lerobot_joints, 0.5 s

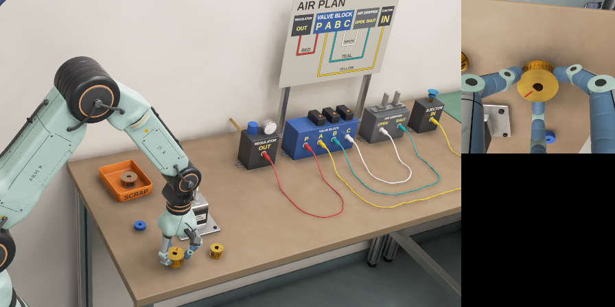R joints -3 24 114 0 34 -150, 429 26 901, 1 0 -100, -89 45 0, 42, tips 0 -29 146, 25 15 146, -25 14 145. Torso joints 274. Base. Camera -137 -1049 2031, 45 70 -55, 87 -48 11
{"j1.pos": -3.2, "j2.pos": 23.8, "j3.pos": 114.2, "j4.pos": -0.3, "j5.pos": 33.6, "j6.pos": -149.9, "grip.pos": 29, "thumb_x.pos": 0.0, "thumb_y.pos": -29.3, "thumb_z.pos": 145.7, "index_x.pos": 24.7, "index_y.pos": 14.5, "index_z.pos": 145.5, "middle_x.pos": -24.7, "middle_y.pos": 14.4, "middle_z.pos": 145.5, "t1.pos": 274.0, "forward.pos": 0.0, "left.pos": 0.0, "turn_left.pos": 0.0}

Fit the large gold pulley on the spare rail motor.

{"j1.pos": -3.3, "j2.pos": 14.3, "j3.pos": 111.4, "j4.pos": -0.1, "j5.pos": 45.6, "j6.pos": -114.3, "grip.pos": 19, "thumb_x.pos": 0.0, "thumb_y.pos": -6.4, "thumb_z.pos": 135.7, "index_x.pos": -3.3, "index_y.pos": -2.5, "index_z.pos": 129.5, "middle_x.pos": 3.3, "middle_y.pos": -1.6, "middle_z.pos": 130.4, "t1.pos": 274.1, "forward.pos": 0.0, "left.pos": 0.0, "turn_left.pos": 0.0}
